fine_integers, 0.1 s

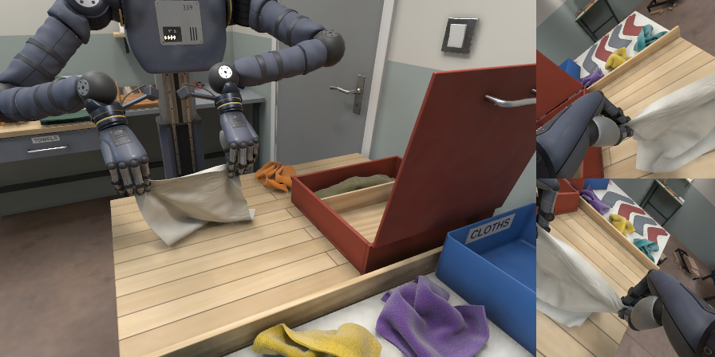R 489 -183 957, -5 8 -100, 98 19 -3, 0, tips 13 40 124, 21 47 125, 4 48 126, -12 47 121, -28 49 109. L 487 19 957, -3 -6 -100, -100 -7 3, 0, tips 14 -44 125, 21 -53 126, 4 -51 125, -12 -47 122, -27 -49 110. Base. Camera 1165 -195 1304, -81 37 -46, 41 91 1
48923,-18346,95674,-19395,-23599,-407,0,1265,4027,12366,2110,4709,12459,443,4847,12607,-1217,4735,12115,-2795,4891,10935,48691,1898,95680,22546,-20915,350,0,1421,-4400,12468,2140,-5262,12633,418,-5059,12495,-1245,-4739,12195,-2748,-4942,10962,0,0,0

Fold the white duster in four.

50196,-18617,94488,-19609,-23331,-434,0,1990,7392,10535,1850,2753,11442,545,3700,11898,-1215,4730,12111,-2791,4886,10935,50029,1627,94498,22336,-21053,421,0,1965,-8064,10484,1885,-2925,11583,492,-4025,11949,-1243,-4799,12189,-2755,-4935,10961,-2,0,1
